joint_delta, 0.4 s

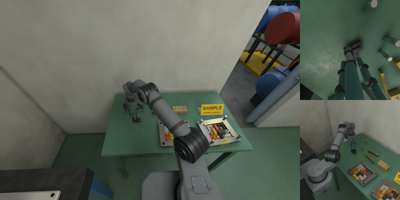R joints 0 -34 72 55 -17 64 -88, 622 271 889, -2 -1 -100, 97 24 -2, 37. Torso joints 860. Base. Camera 21 167 1695, 70 -3 -72, -4 -100 0

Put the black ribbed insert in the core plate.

R506493506504506480509500 B500500500
